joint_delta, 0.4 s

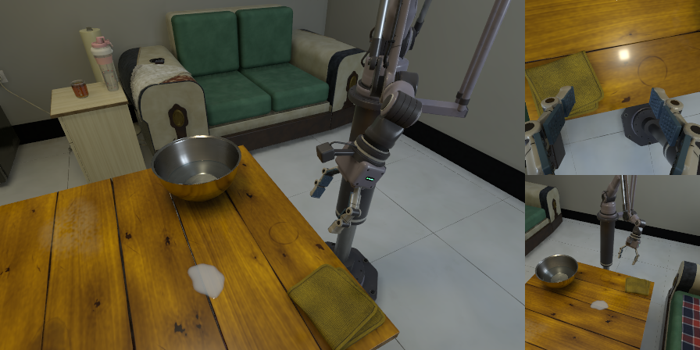R joints -3 37 160 -23 81 -119, 426 -71 803, 17 -38 -91, -84 -54 7, 88. Camera 888 -43 1227, -76 -27 -60, -33 94 -1

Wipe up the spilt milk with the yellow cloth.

R485644515594491396495
